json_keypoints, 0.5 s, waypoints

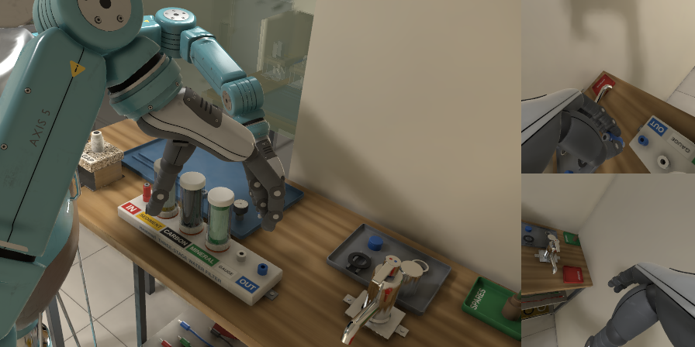R 418 -302 466, 0 0 -100, 100 -1 0, 96, tips 15 -12 123, 21 106 124, 4 106 125. L 511 92 189, -1 0 -100, -64 77 0, 7, tips 15 -33 124, 24 -51 124, 7 -59 125. Base. Camera 425 -706 771, 8 84 -53, 99 -3 10
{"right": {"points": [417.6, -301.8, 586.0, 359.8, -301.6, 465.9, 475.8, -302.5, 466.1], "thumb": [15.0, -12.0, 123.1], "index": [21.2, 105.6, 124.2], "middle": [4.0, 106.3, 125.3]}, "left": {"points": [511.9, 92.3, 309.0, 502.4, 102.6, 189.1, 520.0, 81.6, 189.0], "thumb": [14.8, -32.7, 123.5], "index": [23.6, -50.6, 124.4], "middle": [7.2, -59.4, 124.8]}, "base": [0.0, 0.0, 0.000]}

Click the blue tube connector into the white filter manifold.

{"right": {"points": [417.4, -301.8, 585.5, 359.6, -301.5, 465.5, 475.6, -302.4, 465.6]}, "left": {"points": [526.3, 60.8, 216.1, 519.8, 67.9, 96.0, 532.7, 52.6, 96.1], "thumb": [16.8, -58.1, 114.0], "index": [20.9, -41.7, 120.5], "middle": [4.9, -42.4, 116.9]}, "base": [0.2, -0.4, 0.000]}
